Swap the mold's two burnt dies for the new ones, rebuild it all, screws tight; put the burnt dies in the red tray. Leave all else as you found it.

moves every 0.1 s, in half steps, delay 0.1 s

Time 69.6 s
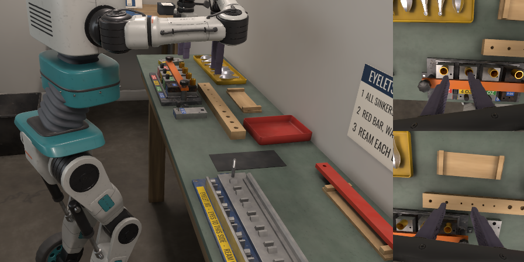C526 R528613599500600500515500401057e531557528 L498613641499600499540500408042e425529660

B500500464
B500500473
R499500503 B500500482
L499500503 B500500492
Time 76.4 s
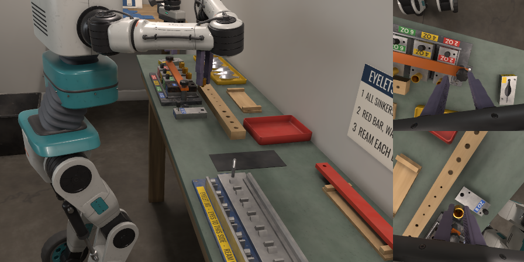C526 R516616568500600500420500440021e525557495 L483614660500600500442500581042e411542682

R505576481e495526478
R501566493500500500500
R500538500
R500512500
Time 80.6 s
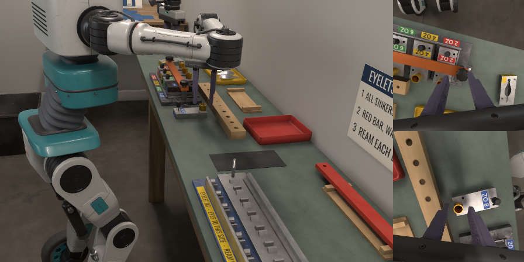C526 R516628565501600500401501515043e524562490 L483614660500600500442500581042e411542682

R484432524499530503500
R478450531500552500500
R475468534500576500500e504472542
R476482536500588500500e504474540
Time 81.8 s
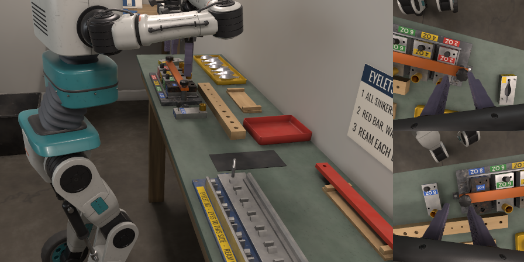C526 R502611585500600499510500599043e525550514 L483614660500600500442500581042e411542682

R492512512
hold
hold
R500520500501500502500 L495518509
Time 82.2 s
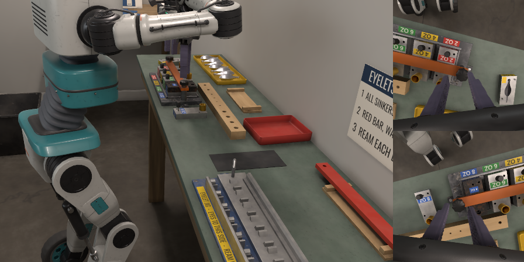C526 R499614588500600500515500599043e525550518 L483614660500600500442500581042e411542682

R501540502 L492538516
R501544502e502514499 L494544511
R500536500 L497538503
R500520500 L500522500
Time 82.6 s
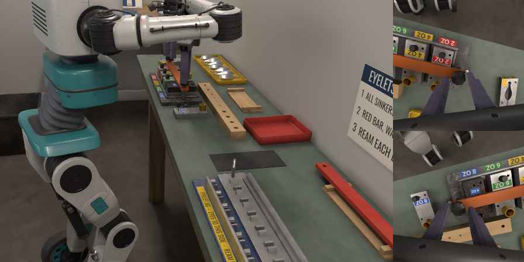C526 R499621589499600500515500599043e526553518 L481621662500600500441500581042e410545684

R500506500
hold
hold
R500500500500500500460 L500500500500500500460
R500500500500500500460 L500500500500500500460
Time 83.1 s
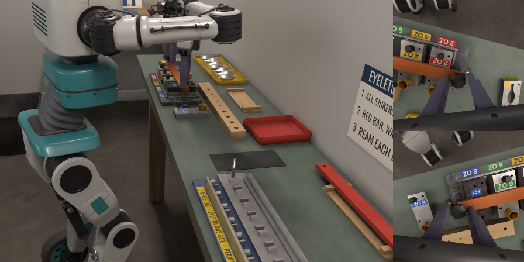C526 R499623589500600500515500599043e526554518 L481623662500600500442500581042e410547684

R500500500500500500460 L500500500500500500460
L500500500500500500470
hold
R501500502500500500470
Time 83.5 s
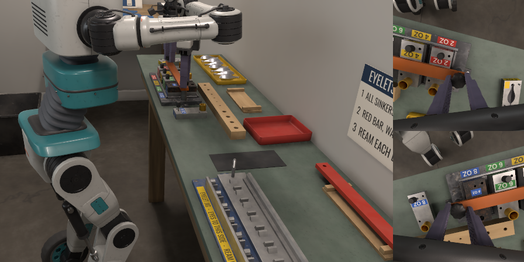C526 R499623588500600500515500599030e526554518 L482623662500600500442500581029e410547684

hold
hold
R501500502500476500500 L500500500500474500500
R501500502500430500500 L500500500500430500500
R501500502500400500500 L500500500500400500500e501490497
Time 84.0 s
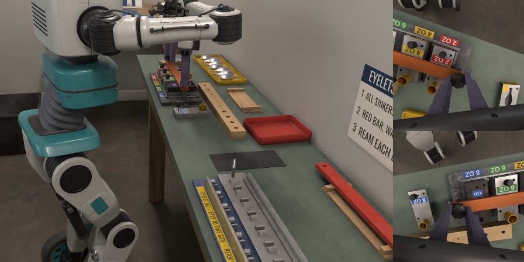C526 R499623588500600500500500600029e526554518 L482623662500600500430500571029e410547684

R500498500500392500500 L500500500500390500500
R500498500500390500500 L500500500500390500500
R502498499500390500500 L500500500500390500500e500484496
R502498499500390500500 L500500500500390500500
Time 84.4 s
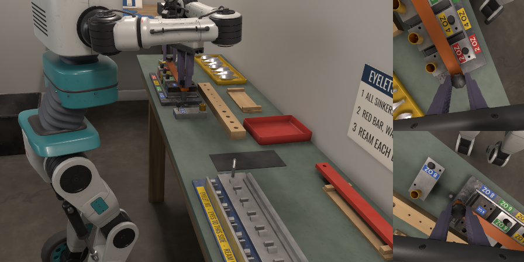C526 R499623589500600499426500568029e526556518 L482623662500600500400500496029e410545683

R502498499500390500500 L500500500500390500500
R502498499500390500500e500500500 L500500500500390500500
R502498499500392500500 L500500500500390500500
R502498499500392500500 L500500500500390500500
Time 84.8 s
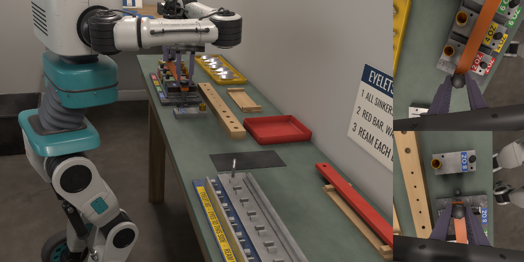C526 R499623589500600500401500490029e526557519 L482623662500600500437500422029e411542682

R502498499500390500500 L500500500500390500500e500484494
R504498498500390500500 L500500500500390500500
R504498498500390500500 L500500500500390500500
R504498500500390500500e500498496 L500500500500390500500
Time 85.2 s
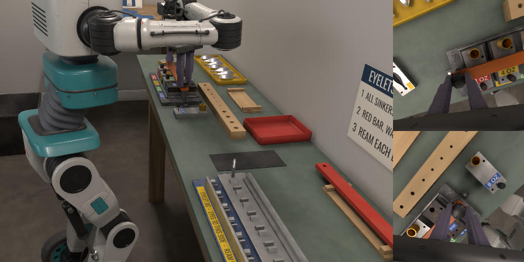C526 R499623589501600500441500419029e526559518 L482623662500600500516500401029e411539681

R504498500500392500500 L500500500500390500500e501482493
R504498500500392500500 L500500500500390500500
R504498500500390500500 L500500500500392500500
R504498500500390500500 L500500500500392500500
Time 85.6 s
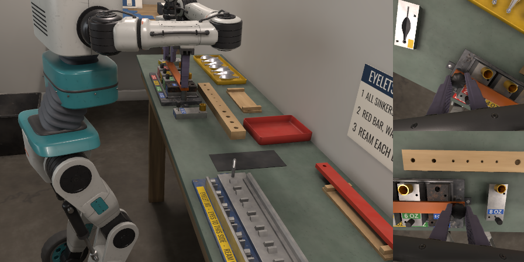C526 R499623588500600500521500402029e526559518 L482623662500600500585500447029e411536680

R504498500500392500500 L500500500500390500500
R505498502500392500500 L500500500500390500500e501496497
R503498503500390500500 L500500500500390500500
R503498503500390500500 L500500500500390500500
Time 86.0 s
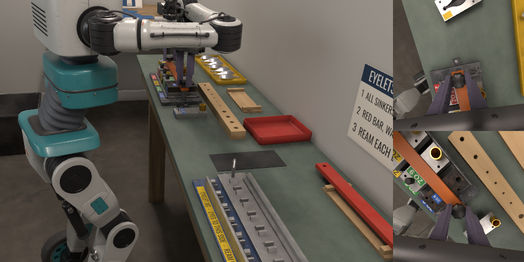C526 R499623588500600500587500451029e526560518 L482623662500600500596500527029e412534679

R503498503500392500500 L500500500500390500500
R503498503500416500500e500494500 L500500500500414500500
R503498503500460500500 L500500500500460500500
hold
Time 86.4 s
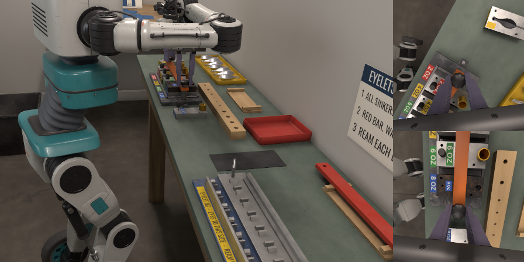C526 R499623588500600500598500518029e526561518 L481623662500600500556500583029e412531677

hold
R500500500500500500500
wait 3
R501500502500502500510 L500500500500500500510
R503500503500512500509 L500500500500510500509
R503498503500552500500 L500500500500550500500
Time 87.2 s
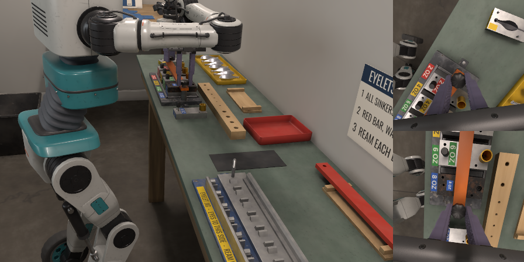C526 R499623588500600500598500519029e526560518 L481623662500600500555500583029e412531677

R503498503500594500500 L500500500500592500500
R501500502500614500500 L500500500500610500500
R499502498500616500500 L500500500500614500500
R499500498500616500500 L500500500500616500500e499516507
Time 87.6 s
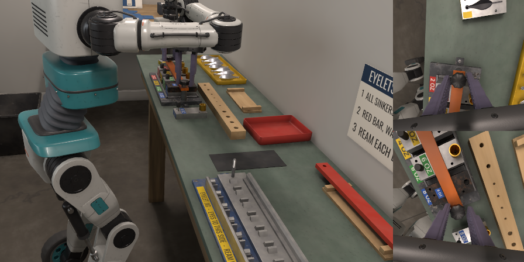C526 R500623589500600501592500460038e526560518 L482623662500600500592500538038e411534679

R500500500500616500500 L501500502500616500500
R500500500498616501500e500490500 L501500502500614500500
R500500500500616500500 L500500500500614500500e498512505
R499498503500616500500 L500500500500616500500
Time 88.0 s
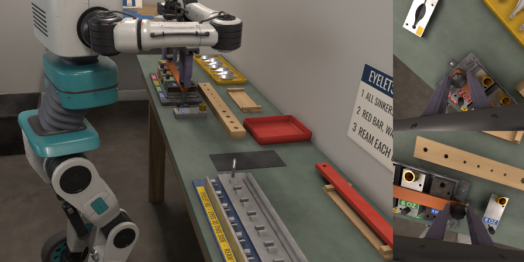C526 R500623588500600500526500404038e526559518 L482623662500600500588500453038e411538681

R500500500500616500500 L500500500500616500500
R500502500500616500500 L500502500500614500500
R500500500500616500500 L500500500500614500500e497508503
R500498500502618499500 L500500500500614500500
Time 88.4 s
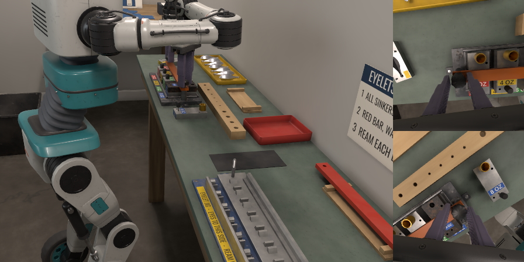C526 R500623589500600499441500419038e526558519 L482623662500600500519500402038e411542682

R500500500502618499500 L500498500500614500500
R500500500500616500500e500490496 L500500500498614501500
R500500500500616500500 L500500500498616501500
R500500500500616500500 L500500500500616500500e499506503
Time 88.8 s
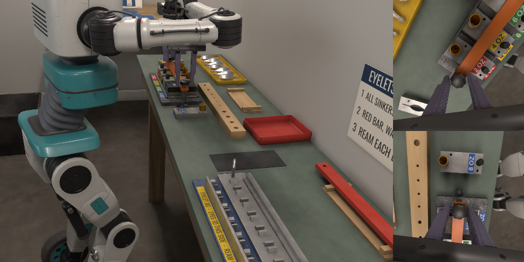C526 R500623589500600500400500496038e526556518 L481623662500600500436500423038e410544683

R500500500500616500500 L499500498500614500500
R500500500500616500500 L499502498500614500500
R500500500500616500500 L500502500500614500500
R500500500500616500500 L501500502500616500500e500502500
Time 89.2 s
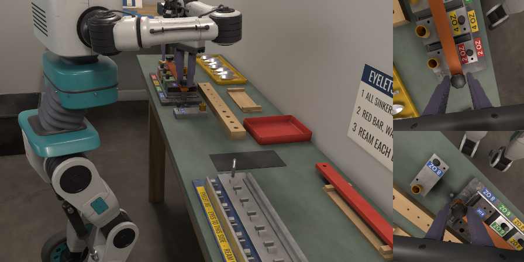C526 R500623589500600500434500575038e526555518 L481623662500600500400500500038e410546684

R500500500500616500500 L500498500500616500500
R500500500500616500500e498484496 L500498500500614500500
R500500500500616500500 L500502500500614500500
R500498500500616500500 L500500500500614500500
